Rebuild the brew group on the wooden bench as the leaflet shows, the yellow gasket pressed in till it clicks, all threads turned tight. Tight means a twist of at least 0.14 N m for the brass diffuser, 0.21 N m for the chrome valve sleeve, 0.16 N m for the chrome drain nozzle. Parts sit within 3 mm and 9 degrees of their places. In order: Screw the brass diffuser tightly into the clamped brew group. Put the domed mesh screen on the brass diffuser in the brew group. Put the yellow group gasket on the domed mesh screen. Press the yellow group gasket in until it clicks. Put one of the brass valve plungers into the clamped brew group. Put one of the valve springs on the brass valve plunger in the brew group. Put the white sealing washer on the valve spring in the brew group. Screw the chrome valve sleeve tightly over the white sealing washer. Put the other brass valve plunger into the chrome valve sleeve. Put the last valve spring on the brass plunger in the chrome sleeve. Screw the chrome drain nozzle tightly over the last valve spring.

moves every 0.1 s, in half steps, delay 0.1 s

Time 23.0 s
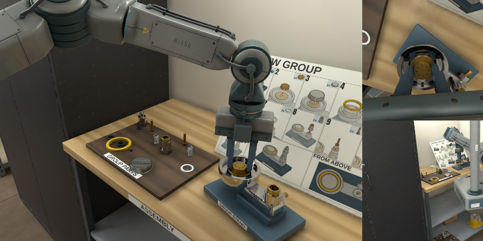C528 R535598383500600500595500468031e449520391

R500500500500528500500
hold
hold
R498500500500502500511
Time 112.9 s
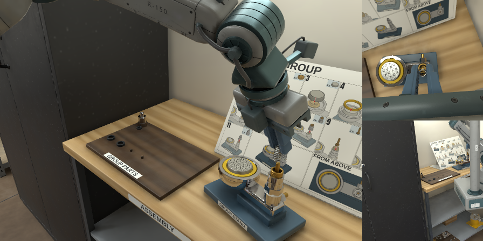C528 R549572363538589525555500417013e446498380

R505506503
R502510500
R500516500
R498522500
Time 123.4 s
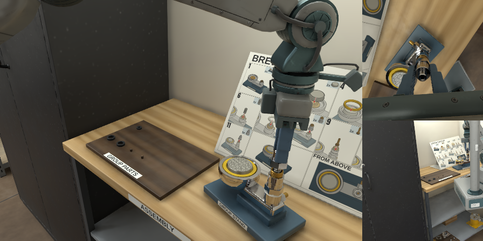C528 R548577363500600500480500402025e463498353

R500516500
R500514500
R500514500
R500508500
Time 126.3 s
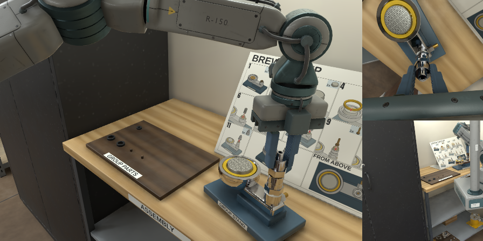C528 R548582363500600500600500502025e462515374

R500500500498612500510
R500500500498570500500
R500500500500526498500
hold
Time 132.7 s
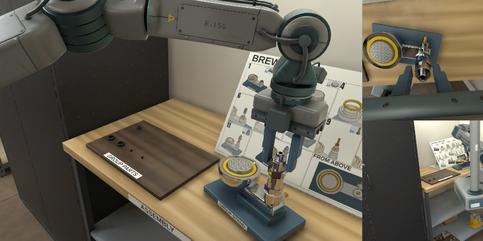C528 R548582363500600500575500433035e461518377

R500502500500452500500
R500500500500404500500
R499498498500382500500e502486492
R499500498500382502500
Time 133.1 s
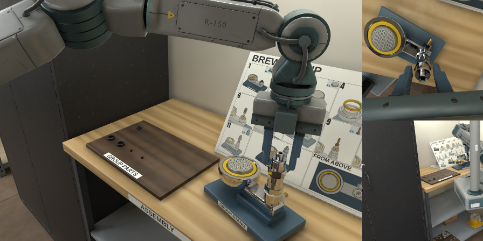C528 R548582363500600500596500472035e461516376

R500502500500382502500
R500500498500380500500
R500498498502380500500e501484486
R500498500502382500500
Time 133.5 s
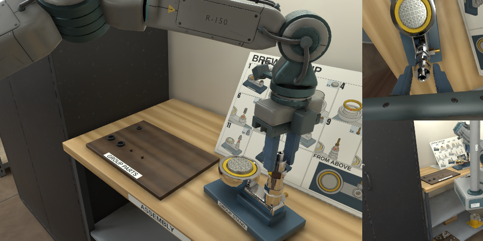C528 R548582363500600500583500556035e461513373

R500502500500382502500
R500500500500380500500
R500500500500380500500e501486488
R498500500500382500500
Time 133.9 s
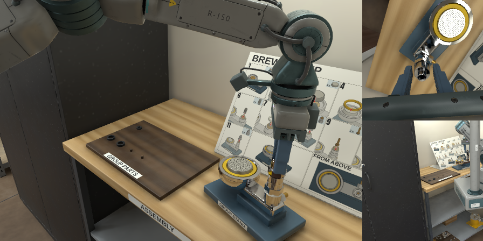C528 R548582363500600500510500599035e462509370

R500500500500382502500
R500498498500380502500e503488480
R500500498500380500500
R500500502502382500500
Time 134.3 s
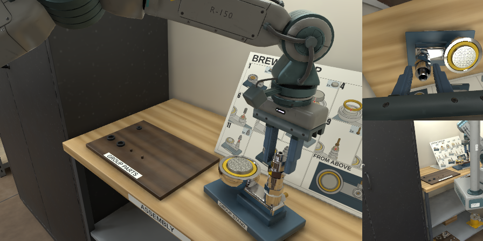C528 R548582363500600500430500572035e462506366

R498500501502382500500e502488482
R500500498500380500500
R500500500500380500500
R500498500500382500500
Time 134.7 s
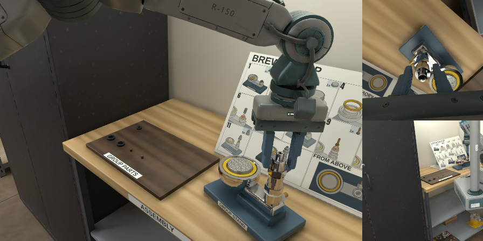C528 R548582363500600500400500493035e462504362

R500500498500382500500
R500500500500382500500e503490480
R500500500500382502500
R500500500500388502465
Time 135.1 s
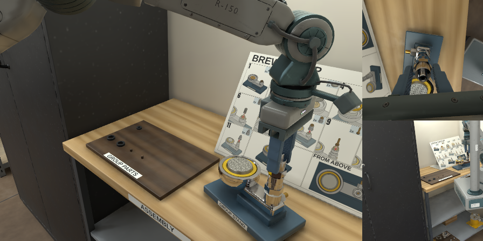C528 R548582363500600500441500419035e463501357

R500500498502428500500
hold
hold
R500500502500508500500
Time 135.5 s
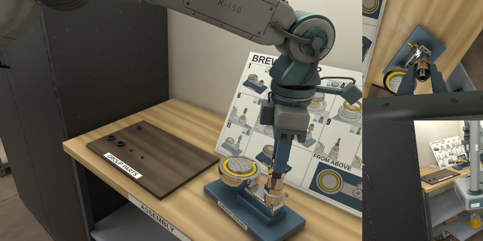C528 R548582363500600500480500402025e464500353

R500500500500548500500e496504517
R500500500500592500500
R500500500498616500500
R500500500498620500500
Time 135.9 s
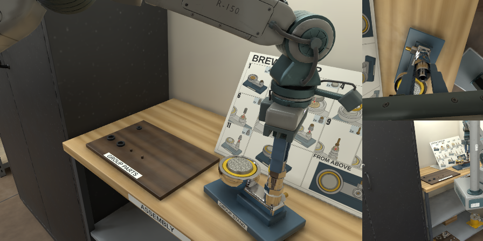C528 R548582363500600500439500421025e464501356

R500500500498618500500e493512527
R500498500498618500500
R500498500498620500500
R500498500498620500500
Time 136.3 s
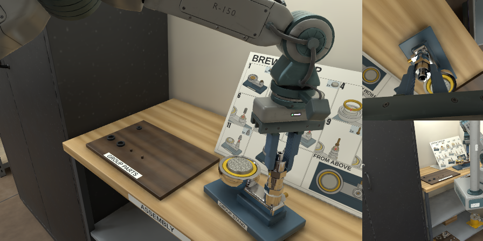C528 R548582363500600500400500496025e463503361

R500498500498618500500e496516526
R500498500499618498500
R502498500499620498500
R502498500498620500500
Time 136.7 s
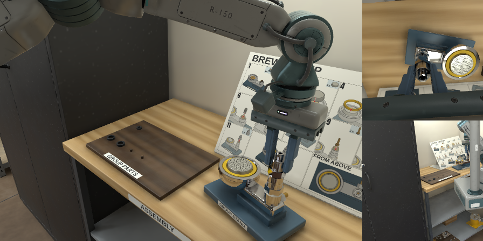C528 R548582363500600500432500574025e462506366

R502498500498618500500e499520520
R502498500499618498500
R502498500499620498500
R502498500499620498500e498516518
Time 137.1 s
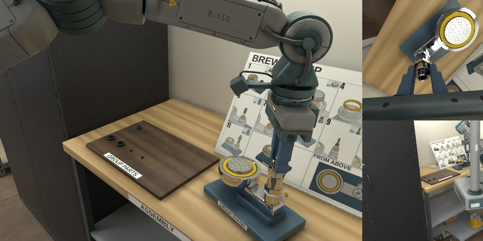C528 R548582363500600500513500599025e462509369

R502498500498618500500
R502498500498618500500e500520516
R502498500498620500500
R502498500498620500500
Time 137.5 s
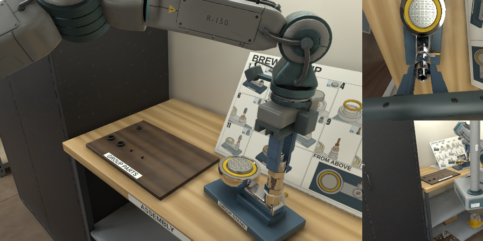C528 R548583363500600500584500554025e462513373

R500498500499618498500e498518516
R500498500500618498500
R500498500500620500500
R500498500500612500500e502516509
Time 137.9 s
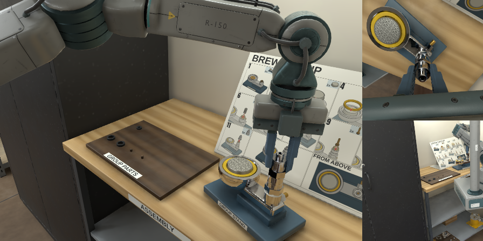C528 R548583363500600500595500470025e461516375

R500498500498570500500
R500496500498526500500
hold
hold
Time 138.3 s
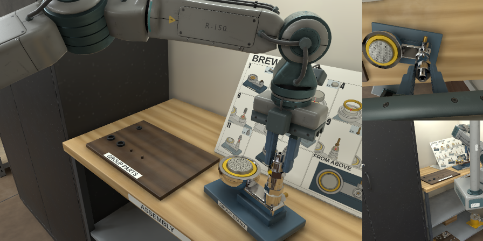C528 R548583363499600500575500433025e462519377

R500496500500500498518
hold
hold
hold
hold
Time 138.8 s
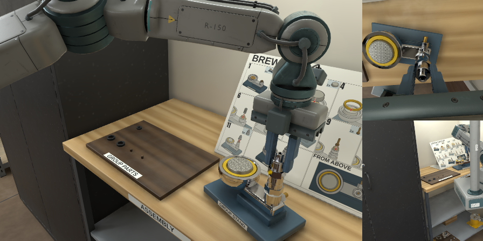C528 R548583363500600500575500433025e462518377

hold
R500502500500492500500
R500504500500452500500
R500506500500408502500
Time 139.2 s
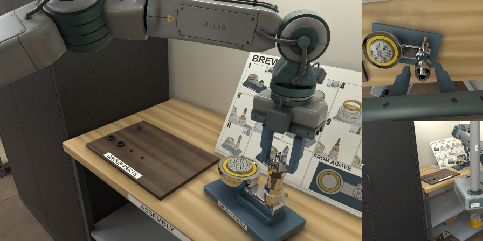C528 R548582363500600500576500435043e461518377

R500506498500384502500e503490488
R500506498500380500500
R500504500500380500500e500488492
R498504500500380500500
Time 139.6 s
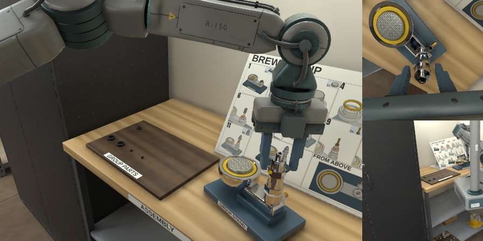C528 R548584363500600500600500505043e462516375

R500506500500380502500
R500504500500380502500e503488486
R500504500502380500500
R498506500502380500500
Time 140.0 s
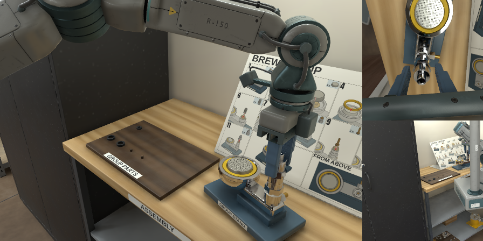C528 R548584363500600500559500580043e462512372

R500504498500380500500e501486486
R500506500500380500500
R500506500500380502500
R500502498500380502500e502488482
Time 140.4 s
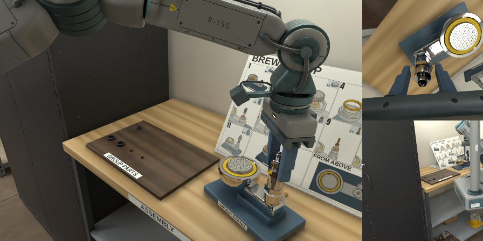C528 R548586363500600500476500597043e462509369

R500500500500380500500
R500502502500380500500
R498500500500380500500e503486480
R500500498502386500500
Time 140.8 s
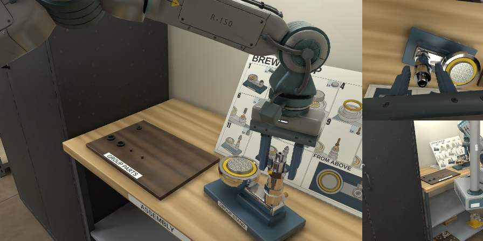C528 R548586363500600500410500543043e463506365

R500500500502412500500
R500498500500442500500
R500500500500470500500
R500500500500486500481
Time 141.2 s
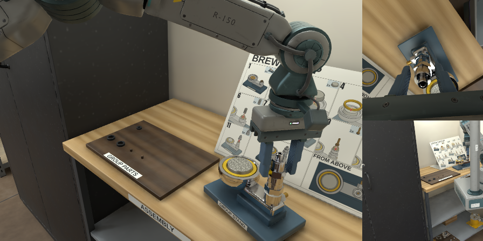C528 R548586363500600500402500479043e463504361

hold
hold
hold
R500500500500508500500
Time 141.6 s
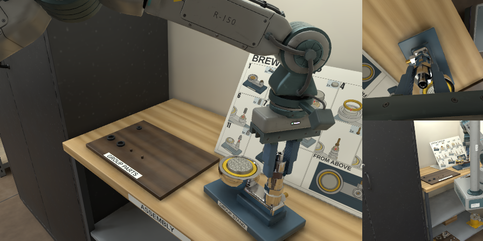C528 R548586363500600500404500473029e463504360

R500500500500544500492
R500500500500584500500e497512522
R500500500498604500500
R500498500498608500500
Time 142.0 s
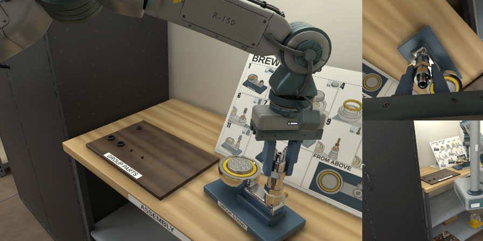C528 R548586363500600501400500504028e463505362

R500498500500608500500
R500498500498606500500e497516522
R500498500498606500500
R500498500498608500500
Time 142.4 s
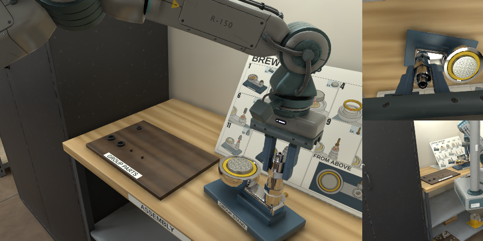C528 R548586363500600500432499573028e463508366

R502498500498608500500
R502498500498608500500e497518520
R502498500498608500500
R502498500498608500500
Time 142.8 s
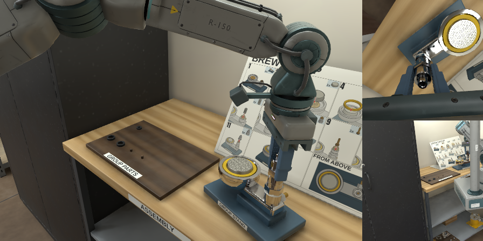C528 R548586363500600501504499600028e462511370

R502498500498608500500
R500498500498608500500e498518518
R500498500498606500500
R500498500498606500500
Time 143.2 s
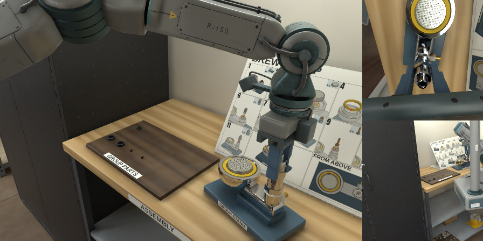C528 R548587363500600501574500567028e462514373

R500498500498598500500
R500498500498588500500e499518514
R500498500498578500500
R500498500498568500500
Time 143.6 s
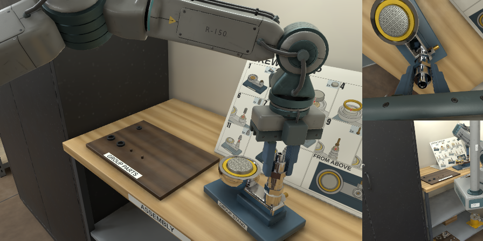C528 R548587363500600501600500502028e462517375

R500498500498558500500
R500498500498552500500
R500498500498546500500
R500498500500542500500
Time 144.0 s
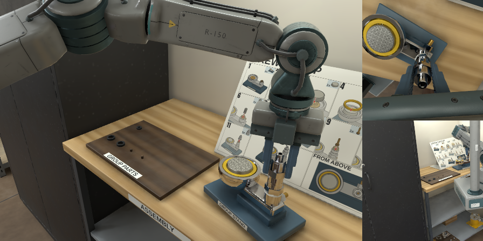C528 R548587363500600500592500460028e462519377

R500498500500540500500
R500498500500536500490e499510506
R500498500500524500490
R500498500500512500490
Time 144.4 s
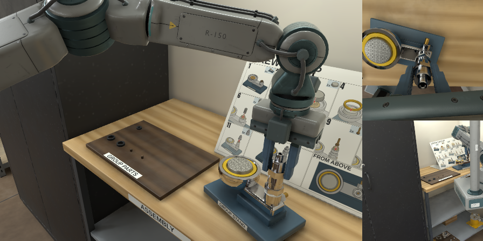C528 R548587363500600500579500438031e462520377

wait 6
R499496498
hold
hold
R499496498498504500512
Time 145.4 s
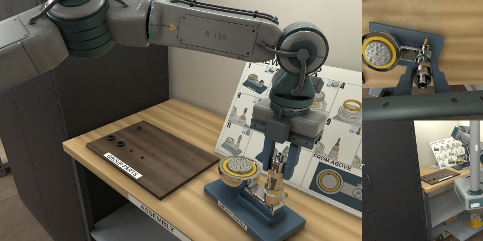C528 R548587363500600501576500435031e462520377

hold
R498496500500504500500
hold
R500502500500476500500
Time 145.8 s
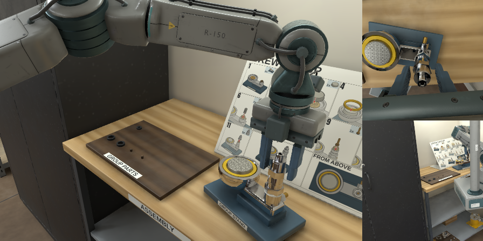C528 R548586363500600500575500434043e462520377

R498502500500428500500
R500500500500394500500e500486492
R500498500500384500500
R500500500500400502500
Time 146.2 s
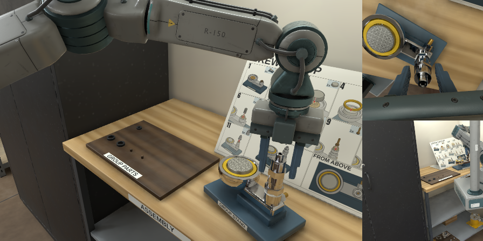C528 R548586362500600500596500473043e462518376

R500500500500428502500
R500500500500456500500
R500498500502478500500e500500500
R500498500502492500480
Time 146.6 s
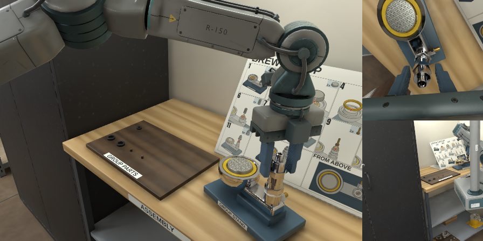C528 R548586363500600500596500528043e462515374

R500502500500498500500
R500502500
hold
R500502500500502500500
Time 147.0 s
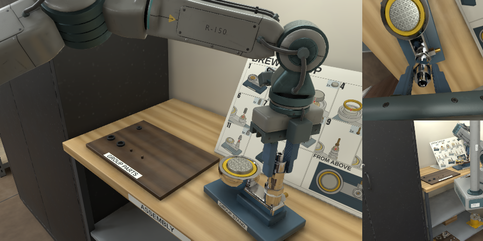C528 R548586363500600500595500532031e462516375

R500502500500506500500
R500502500500520500500
R500502500500542500500
R500500500500544500500
R500500500500528500500
